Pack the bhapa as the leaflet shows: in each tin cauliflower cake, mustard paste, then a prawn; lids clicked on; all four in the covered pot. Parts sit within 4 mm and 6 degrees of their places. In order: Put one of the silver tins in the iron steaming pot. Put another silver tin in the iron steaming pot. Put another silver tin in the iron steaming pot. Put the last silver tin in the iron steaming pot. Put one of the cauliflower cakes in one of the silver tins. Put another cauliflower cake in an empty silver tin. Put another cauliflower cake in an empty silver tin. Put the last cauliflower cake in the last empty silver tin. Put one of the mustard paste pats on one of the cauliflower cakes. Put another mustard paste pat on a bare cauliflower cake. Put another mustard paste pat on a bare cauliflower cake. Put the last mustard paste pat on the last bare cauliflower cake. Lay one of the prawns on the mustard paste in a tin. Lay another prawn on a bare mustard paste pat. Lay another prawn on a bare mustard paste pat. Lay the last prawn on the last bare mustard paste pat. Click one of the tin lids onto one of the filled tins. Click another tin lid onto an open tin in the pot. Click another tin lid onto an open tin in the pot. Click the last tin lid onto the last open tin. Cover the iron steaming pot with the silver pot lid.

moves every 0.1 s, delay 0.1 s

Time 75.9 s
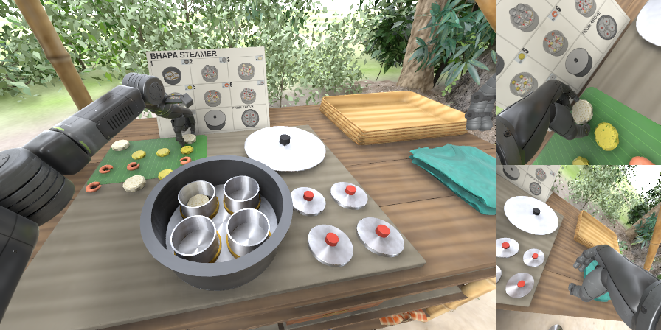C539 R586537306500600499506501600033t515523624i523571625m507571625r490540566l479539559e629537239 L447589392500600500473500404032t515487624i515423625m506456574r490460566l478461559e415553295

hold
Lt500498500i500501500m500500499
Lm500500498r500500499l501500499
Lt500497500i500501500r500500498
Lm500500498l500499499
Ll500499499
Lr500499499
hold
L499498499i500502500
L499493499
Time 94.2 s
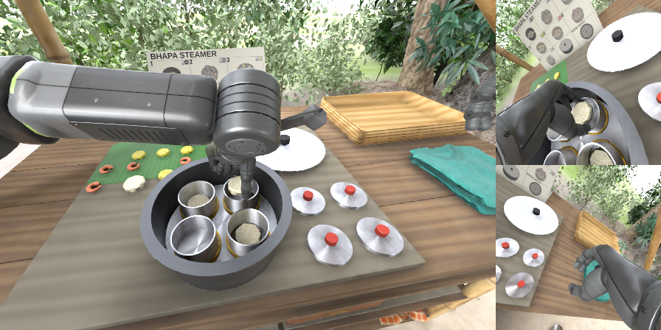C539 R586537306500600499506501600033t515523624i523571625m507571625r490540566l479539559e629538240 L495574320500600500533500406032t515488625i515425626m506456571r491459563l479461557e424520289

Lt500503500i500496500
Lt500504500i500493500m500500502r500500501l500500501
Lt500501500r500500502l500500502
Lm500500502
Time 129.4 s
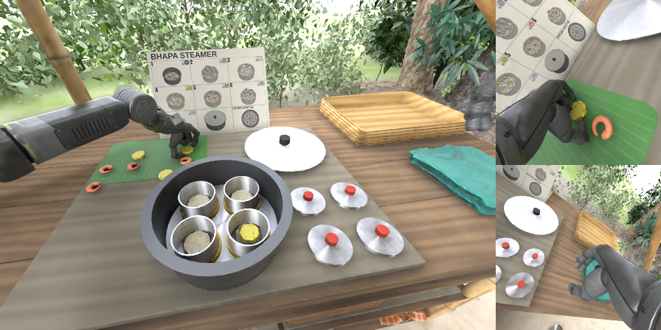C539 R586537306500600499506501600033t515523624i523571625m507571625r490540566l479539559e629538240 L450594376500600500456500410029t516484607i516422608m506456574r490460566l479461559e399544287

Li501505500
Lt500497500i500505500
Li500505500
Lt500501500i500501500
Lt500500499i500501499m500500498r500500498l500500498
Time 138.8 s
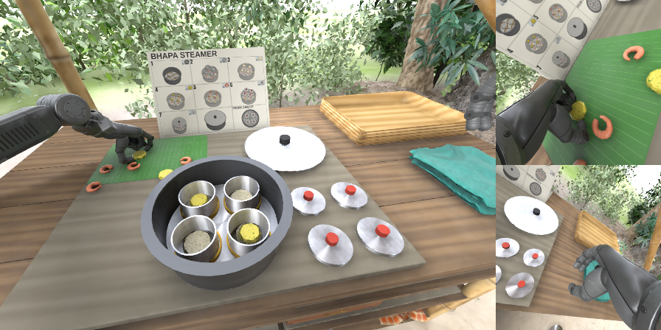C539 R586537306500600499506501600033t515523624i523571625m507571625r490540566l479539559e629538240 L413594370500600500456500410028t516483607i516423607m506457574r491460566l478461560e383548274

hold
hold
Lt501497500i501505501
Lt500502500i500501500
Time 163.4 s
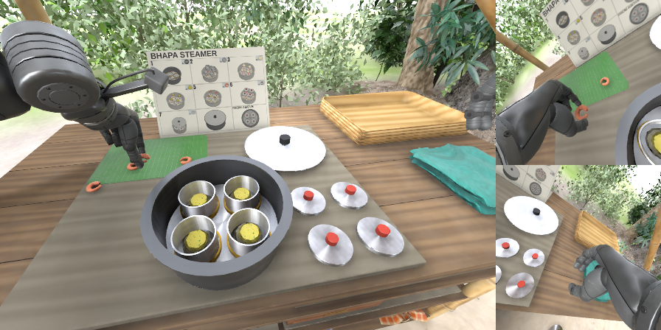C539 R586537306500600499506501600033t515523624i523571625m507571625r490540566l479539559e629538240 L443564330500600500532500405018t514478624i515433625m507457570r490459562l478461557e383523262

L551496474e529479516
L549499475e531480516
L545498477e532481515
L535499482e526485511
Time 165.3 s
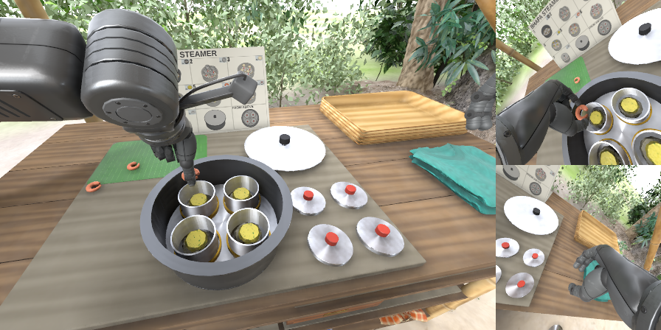C539 R586537306500600499506501600033t515523624i523571625m507571625r490540566l479539559e629538240 L472563316500600500531500405018t515478625i515433625m507457570r490459562l478461557e402510272

L500528498
L499527499
L499522499e502506506
L499514499501500500500
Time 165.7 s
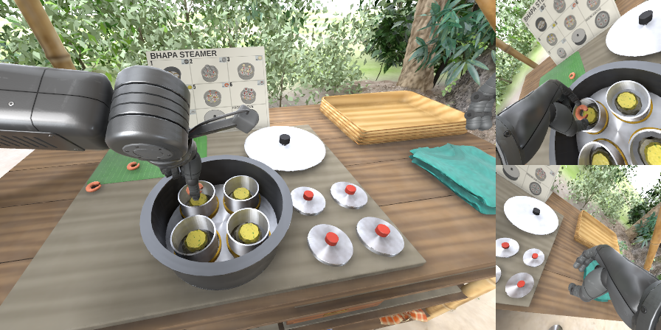C539 R586537306500600499506501600033t515523624i523571625m507571625r490540566l479539559e629538240 L472574316500600500531500405018t515478625i515433625m507457570r490459562l478461557e403514275

L499507499
L499502499
hold
hold
Lt500498500i500502500
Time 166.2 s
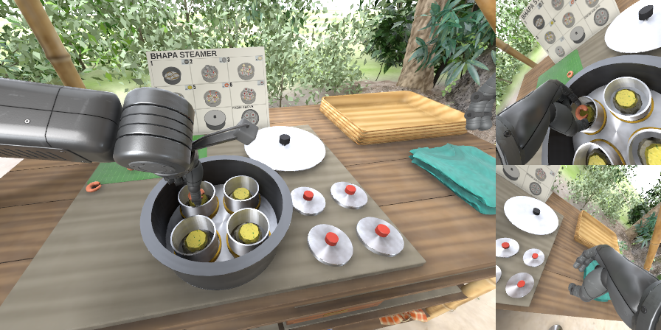C539 R586537306500600499506501600033t515523624i523571625m507571625r490540566l479539559e629538240 L472576316500600500531500405018t515478625i515433625m507457570r490459562l478461557e403515276

Lt500501500i500501500
Li500499500
Lt500502500i500498500
Lt500502500i500497500
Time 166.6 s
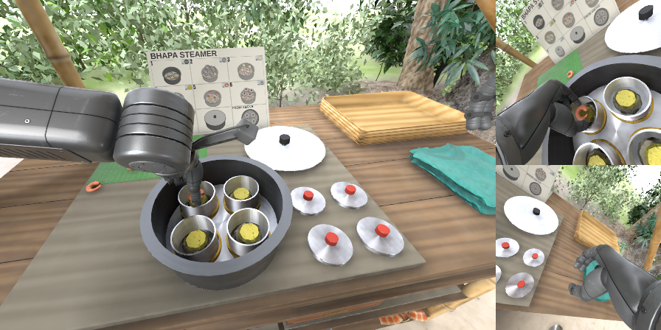C539 R586537306500600499506501600033t515523624i523571625m507571625r490540566l479539559e629538240 L472576316500600500531500405020t515479625i515431625m507457570r490459562l478461557e403515276

Lt500503500i500497500
Lt500501500i500497500m500500502r500500502l500500501
Lt501499500m500500503l500500502
Li500498500r500500502
Lt500499500
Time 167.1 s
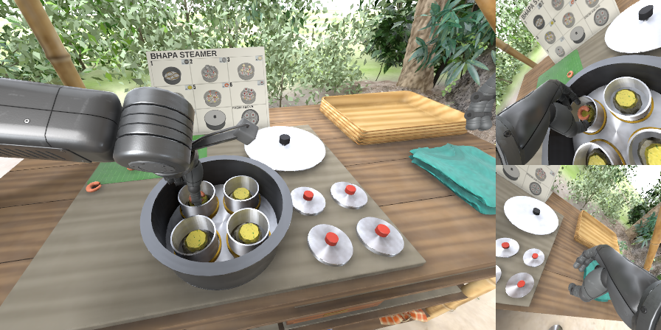C539 R586537306500600499506501600033t515523624i523571625m507571625r490540566l479539559e629538240 L472576316500600500531500405023t515481625i515428625m507457572r490459564l478461558e403514276

hold
hold
L499486499i499498500
L498473500
L492464505i500499500l501500500
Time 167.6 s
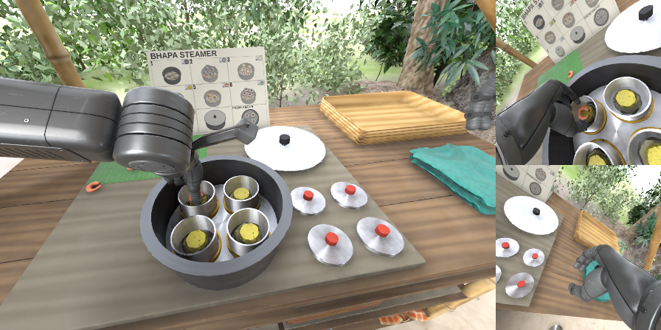C539 R586537306500600499506501600033t515523624i523571625m507571625r490540566l479539559e629538240 L472575316500600500531500405023t515480625i515427625m507457573r490459565l478461559e403514275

L483468510r500501501
L470478519500499500500i500501500m499500501e481503487
L459490526r500500501l500500501e475511487
L454497530m500500501e475516489
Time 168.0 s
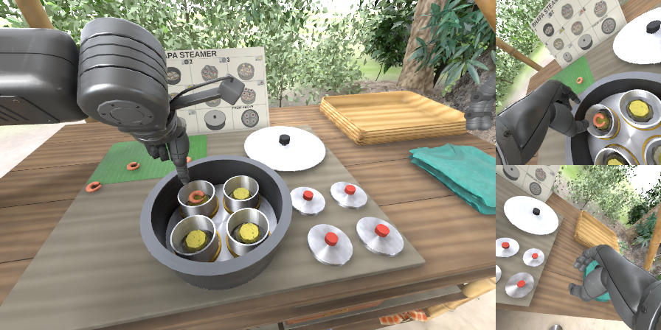C539 R586537306500600499506501600033t515523624i523571625m507571625r490540566l479539559e629538240 L464563322500600500532500405023t515480625i515426625m506457574r490460566l479461559e395514269

L453500531e476518490
L454503531
L454508530
L456513529
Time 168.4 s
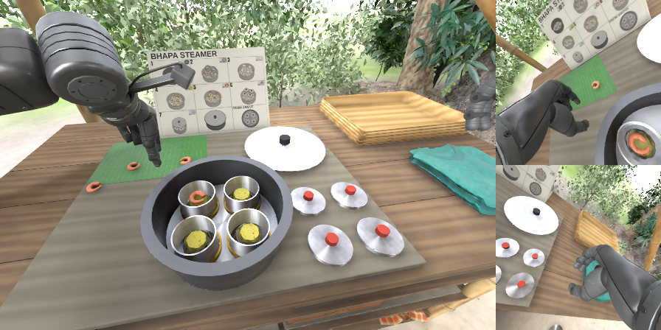C539 R586537306500600499506501600033t515523624i523571625m507571625r490540566l479539559e629538240 L446564334500600500532500405023t515480625i515427625m506457574r490460566l478461560e387522266

L457517529
L457519529e489517497
L457520528501499500500e491514497
L459519527
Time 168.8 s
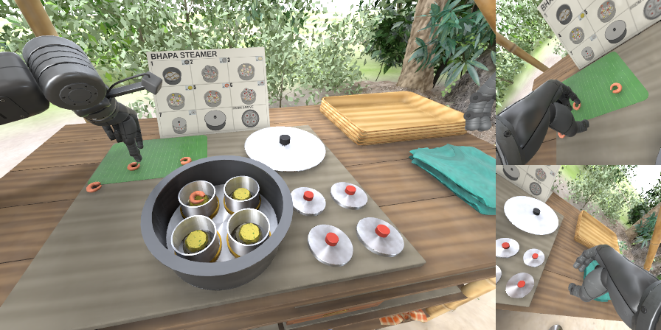C539 R586537306500600499506501600033t515523624i523571625m507571625r490540566l479539559e629538240 L431570345500600500532500405023t515480625i515427625m506457574r490460566l478461560e383528265

L463519524
L474520517
L486519509
L496512502
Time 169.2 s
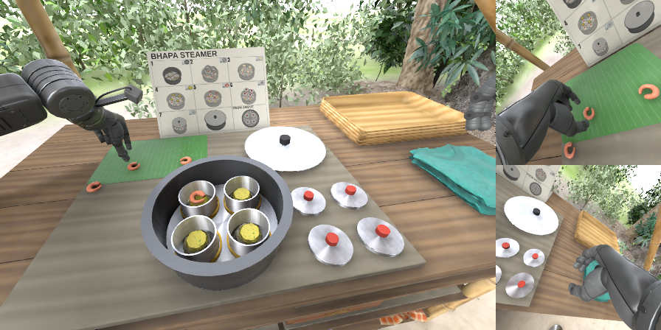C539 R586537306500600499506501600033t515523624i523571625m507571625r490540566l479539559e629538240 L416578355500600500533500406023t515480625i515427625m506457574r490460566l478461560e380533265

L499504500
hold
hold
hold
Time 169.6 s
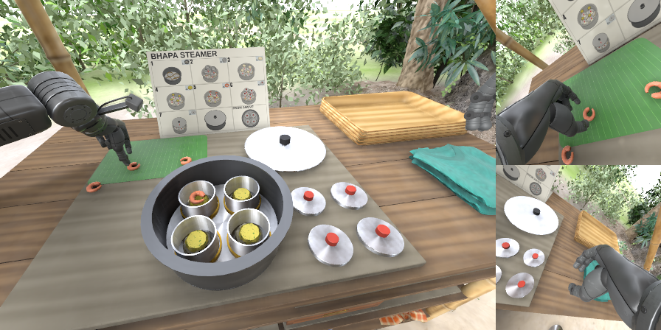C539 R586537306500600499506501600033t515523624i523571625m507571625r490540566l479539559e629538240 L415582356500600501533501406023t515480625i515427625m506457574r490460566l478461560e380535265

hold
hold
L501498499
hold
L501498499
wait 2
L500509498t500502500i500498500
L500519498
L500523499i500498500
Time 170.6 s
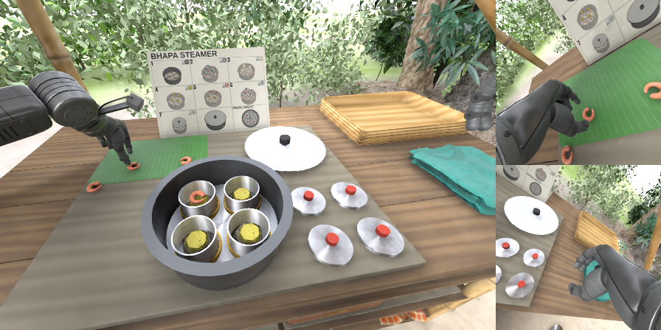C539 R586537306500600499506501600033t515523624i523571625m507571625r490540566l479539559e629538240 L416582356500600501533501406024t515480625i515426625m506457574r490460566l478461560e380535265

L500516500e501502502
L500509499
hold
hold
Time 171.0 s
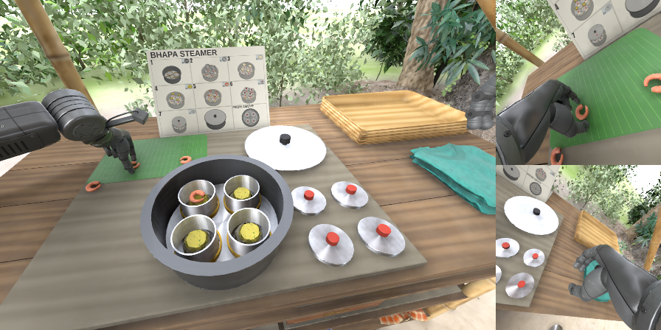C540 R586536306500600499506501600033t515523624i523571625m507571625r490540566l479539559e629538240 L416589355500600501533501406026t515482625i515424625m506457574r490460566l478461560e379536265

hold
hold
L499501499500500501500t500494500i500505500
hold
Li500505500
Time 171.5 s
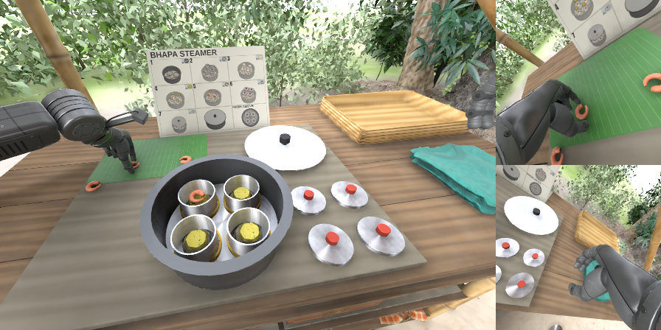C540 R586536306500600499506501600033t515523624i523571625m507571625r490540566l479539559e629538240 L416589355500600501533501406024t515481625i515427625m506457574r490460566l478461560e379536265

Lt500493499i500505500
Lt500493499i500505500
Li500505500
Lt500498500i500501500
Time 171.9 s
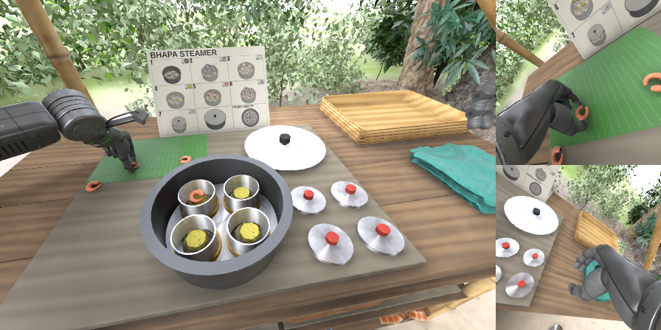C539 R586537306500600499506501600033t515523624i523571625m507571625r490540566l479539559e629538240 L416589355500600501533501406019t515479625i515432626m506457574r490460566l478461560e379536265

Lt500496499i500503499m500500499r500500499l501500499
Lm500500497r500500498l501500498
Lt500494499i500504499r500500497
Li500503500m500500498l500500498
hold
Lm500500499
hold
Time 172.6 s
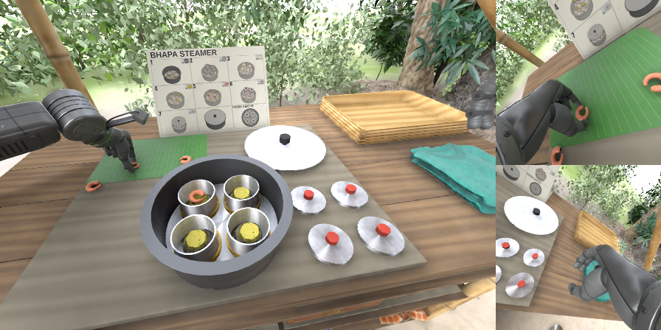C540 R586536306500600499506501600033t515523624i523571625m507571625r490540566l479539559e629538240 L416589355499600501533501406018t515479625i515434626m507457571r490460563l479461557e379536265

hold
L499495499
L499488499500501500500
L503477496500503500500
L510471491500507500500
L523469483500512500500
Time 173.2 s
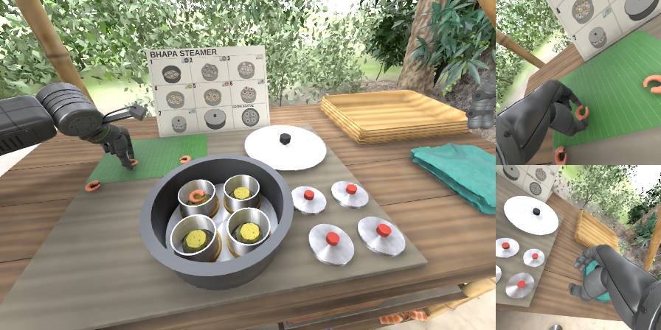C540 R586536306500600499506501600033t515523624i523571625m507571625r490540566l479539559e629537240 L416585354500600500531501405018t514478624i515433626m507457571r490460563l479461557e379535264

L534472475500516500500
L541472470500519500500e499490493
L542473470500519500500e500489494
L542474470500519500500e502488496
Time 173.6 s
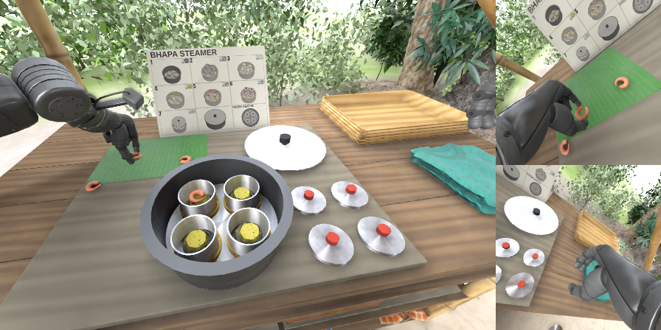C539 R586537306500600499506501600033t515523624i523571625m507571625r490540566l479539559e629538240 L430573345499600501508501400018t514477624i515433626m507457571r490460563l479461557e378531261

L543476469499519500500e504489499
L543480468499519499500e505489500
L545485467499519499500
L546491467500519499500
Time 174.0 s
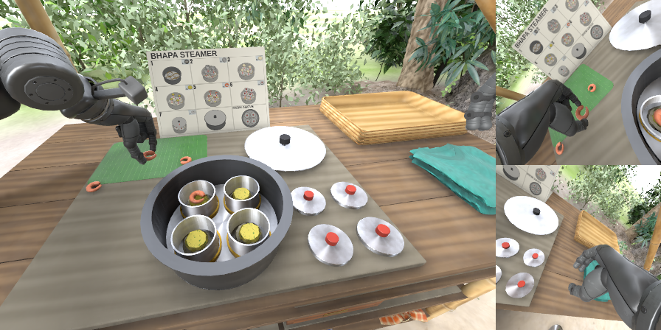C539 R586537306500600499506501600033t515523624i523571625m507571625r490540566l479539559e629538240 L445565335499600501486501401018t514477624i515433626m507457571r490460563l479461557e380528261

L546496467500518500500
L547499466500518500500
L547499466499518500500e514488510
L546499466499518499500e516488511
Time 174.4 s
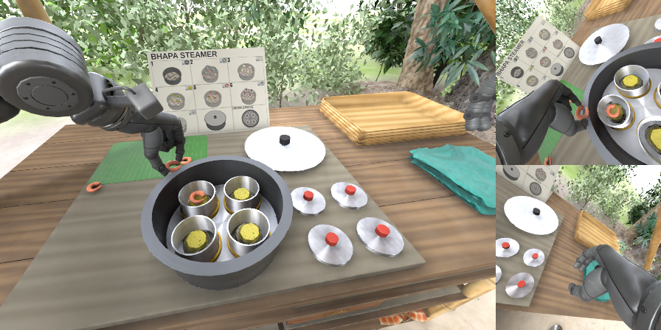C539 R586537306500600499506501600033t515523624i523571625m507571625r490540566l479539559e629538240 L463563322499600501461501408018t514477624i515433626m507457571r490460563l479461557e383525264

L546498467500518499500e518487512
L546499467500518499500e521488514
L546500466500518500500
L542500468499516500500
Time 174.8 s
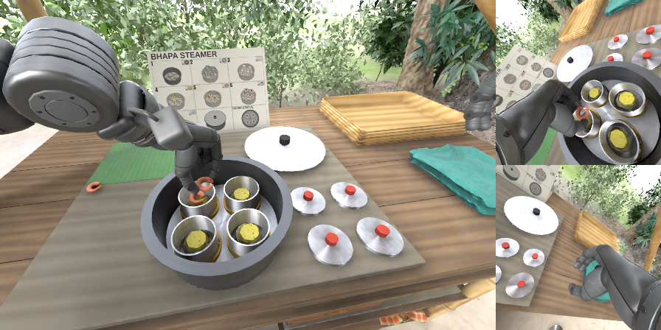C539 R586537306500600499506501600033t515523624i523571625m507571625r490540566l479539559e629538240 L484563307500600501437501422018t514477624i515433626m507457571r490460563l479461557e393518270

L538499471499515500500
L529499478500511499500
L519499486500508499500
L508499493
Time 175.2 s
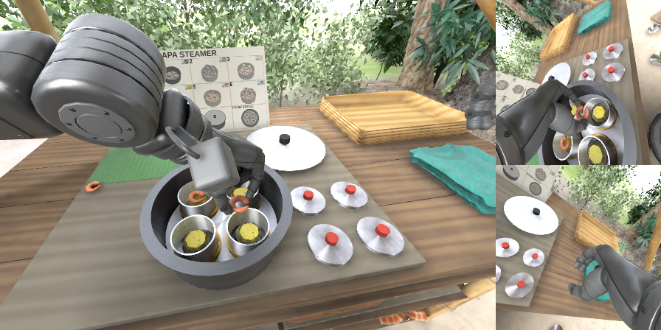C539 R586537306500600499506501600033t515523624i523571625m507571625r490540566l479539559e629538240 L497563297499600500425500434018t514477624i515433626m507457571r490460563l479461557e400515274

hold
hold
hold
hold
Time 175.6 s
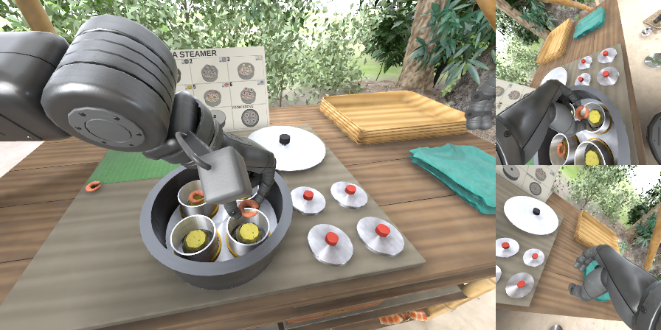C539 R586537306500600499506501600033t515523624i523571625m507571625r490540566l479539559e629538240 L500563296500600500422500437018t514477624i515433626m507457571r490460563l479461557e401515275

hold
hold
L498499499
hold
L498499499
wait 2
L499509500e500500500
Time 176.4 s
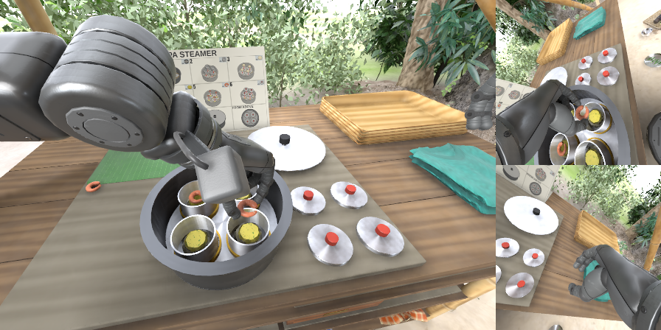C539 R586537306500600499506501600033t515523624i523571625m507571625r490540566l479539559e629538240 L499563296500600500423500437018t514477624i515433626m507457571r490460563l479461557e401515275

L499519500500499500500
L499526499
L499526499
L499522499
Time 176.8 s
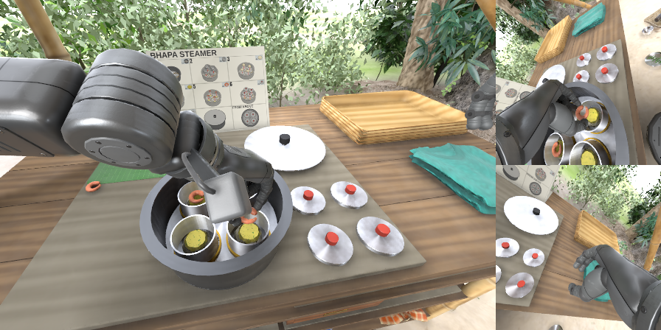C539 R586537306500600499506501600033t515523624i523571625m507571625r490540566l479539559e629538240 L499569296500600500423500436018t514477624i515433626m507457571r490460563l479461557e401516276

L498515499
L499507499
hold
hold
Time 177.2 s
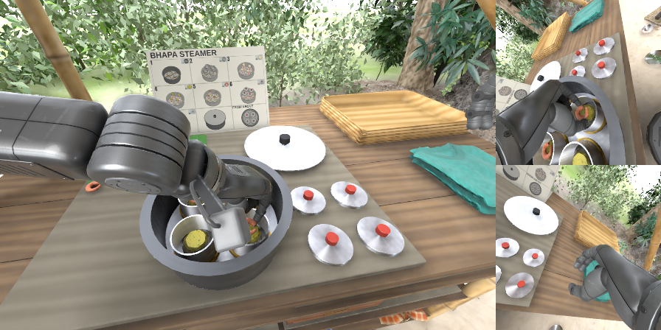C539 R586537306500600499506501600033t515523624i523571625m507571625r490540566l479539559e629538240 L499576296500600500423500436018t514477624i515433626m507457571r490460563l479461557e401519278

hold
Lt500498500i500502500
Lt501500500i500501500
Lt500501500i500499500
Lt500502500i500498500
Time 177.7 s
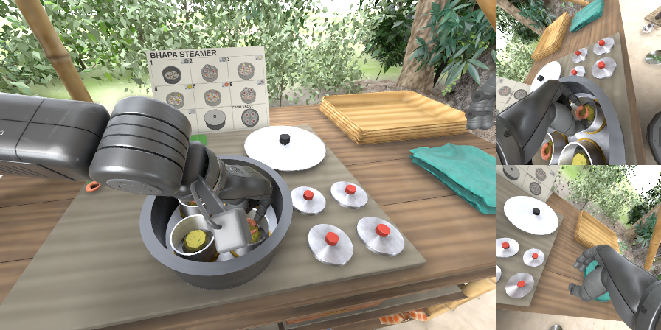C539 R586537306500600499506501600033t515523624i523571625m507571625r490540566l479539559e629538240 L499576296500600500423500436019t515478625i515432626m507457571r490460563l479461557e401519278

Lt500502500i500497500
Lt500503500i500497500
Lt500502500i500495500m500500502r500500501l500500501
Lt500499500i500497500r500500502l500500502
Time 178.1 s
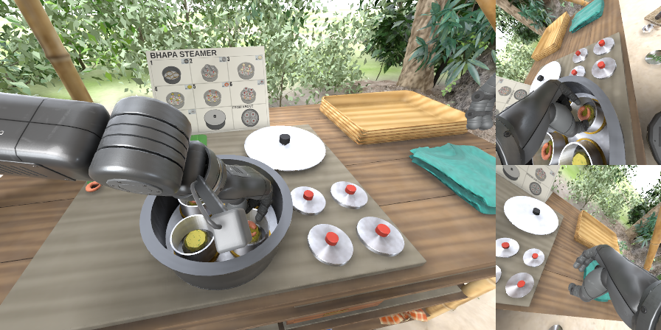C539 R586537306500600499506501600033t515523624i523571625m507571625r490540566l479539559e629538240 L499576296500600500423500436024t514481625i515428626m507457571r490460563l478461557e401519278

Li500498499m500500502r500500502
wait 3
Li500499500
hold
hold
L499485499500502500500
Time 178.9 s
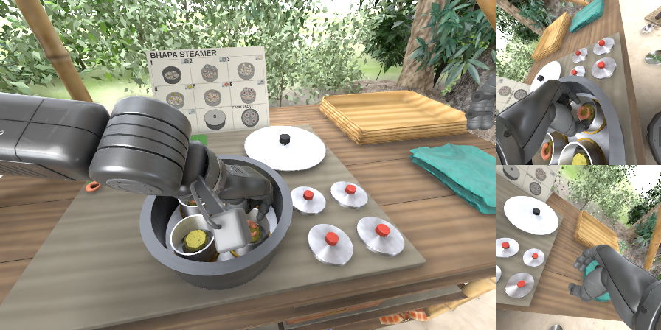C539 R586537306500600499506501600033t515523624i523571625m507571625r490540566l479539559e629538240 L499576296500600500423500436023t515480625i515427625m507457573r490460565l478461559e401519278

L498472501500504500500
L492464508500506500500m500500501e491496491
L485467517500509500500r500500501e486503492
L476478530500511499500i500501500l501500501
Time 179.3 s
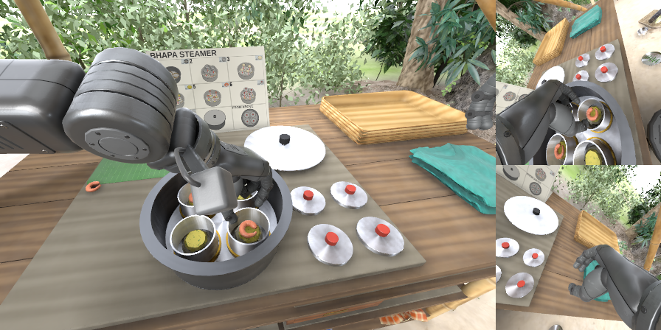C539 R586537306500600499506501600033t515523624i523571625m507571625r490540566l479539559e629538240 L498566298500600500419500441023t515480625i515426625m507457574r490460565l478461559e400518276

L470491540500512500500
L466498546500512500500
L466499546501512500500
L466499545501512500500e495519505
